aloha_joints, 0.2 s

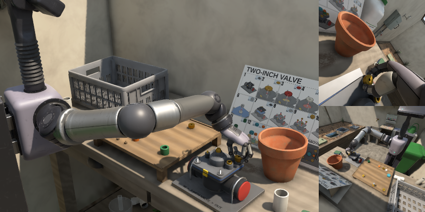R joints 133 62 38 92 71 73 -92, 532 -407 120, -1 1 -100, 51 -86 -2, 20, tips 11 24 104, 20 56 105, 5 56 105, -8 34 55. Torso joints 775. Base. Camera -179 -1133 768, 47 78 -42, 85 -53 -4
[2.321, 1.085, 0.668, 1.603, 1.247, 1.281, -1.605, 0.25, 0.011, 0.024, 0.104, 0.020, 0.056, 0.105, 0.005, 0.056, 0.105, -0.008, 0.034, 0.055, 0.775, 0.000, 0.000, 0.000]

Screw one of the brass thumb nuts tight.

[2.152, 0.863, 0.736, 1.344, 1.426, 1.571, -1.137, 0.05, 0.015, 0.042, 0.098, 0.019, 0.046, 0.102, 0.005, 0.047, 0.101, -0.008, 0.034, 0.052, 0.777, 0.000, 0.000, 0.000]
